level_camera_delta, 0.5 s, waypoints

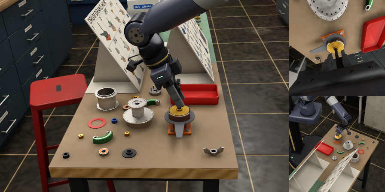R 62 484 846, 41 91 -5, 13 -1 99, 30. Camera 573, -3 48 88, 100 7 0

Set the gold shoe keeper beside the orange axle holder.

R499517500500500500500
